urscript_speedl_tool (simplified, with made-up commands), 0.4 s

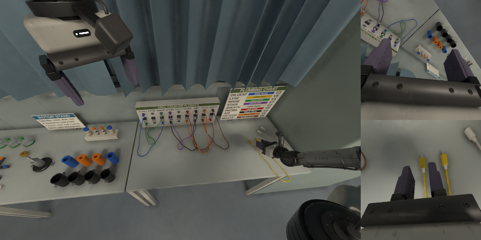R 501 654 396, -27 53 80, 95 0 31, 27. L -143 125 207, 0 100 0, -76 0 -65, 94. Base. Camera 723, 0 74 67, 100 0 0

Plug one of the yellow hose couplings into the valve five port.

right: speedl(in_tool([-0.026, 0.004, 0.112, -0.03, 0.08, -0.01]), a=5)
right: rq_move(181)
left: speedl(in_tool([0.000, 0.000, 0.000, 0.00, 0.00, 0.00]), a=5)
left: rq_move(0)
set_base([0.000, 0.000, 0.000])
